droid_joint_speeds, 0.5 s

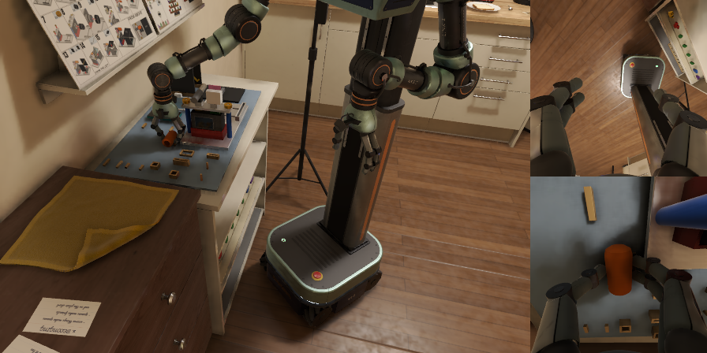R joints 26 12 44 12 -71 -144, 517 -359 32, 0 0 -100, -71 71 0, 34, tips 0 -26 145, 12 26 146, -12 26 146. L joints -28 8 139 7 -110 96, 253 252 222, 0 0 -100, 0 -100 0, 100, tips 0 60 146, 12 -58 147, -12 -58 147. Torso joints 900. Base. Camera 895 762 789, -45 -63 -63, -82 57 2

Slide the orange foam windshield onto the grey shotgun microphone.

[-0.02, 0.01, 0.08, 0.00, -0.05, 0.01, 0.87, 0.000, 0.013, -0.002, 0.000, -0.012, -0.002, 0.000, -0.010, -0.002, 0.00, 0.00, 0.00, 0.00, 0.00, 0.00, 0.20, 0.000, 0.000, 0.000, 0.000, 0.000, 0.000, 0.000, 0.000, 0.000, 0.000, 0.000, 0.000, 0.000]
